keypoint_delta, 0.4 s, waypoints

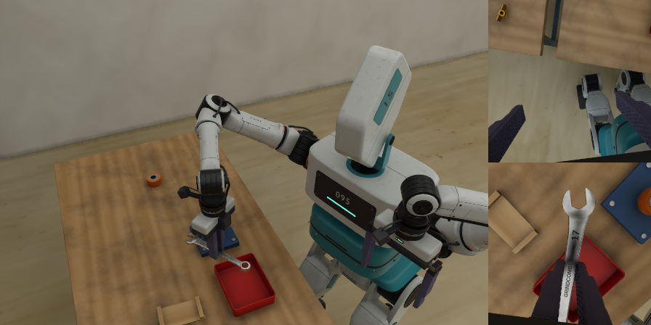R -77 975 818, 1 100 1, 54 -1 84, 17. L 326 829 611, 0 100 0, -65 0 76, 128. Base. Camera 1129, 0 63 78, 100 0 0

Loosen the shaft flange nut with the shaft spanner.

R436551439517499500479500494 L500500500501501500501501500 B500500500
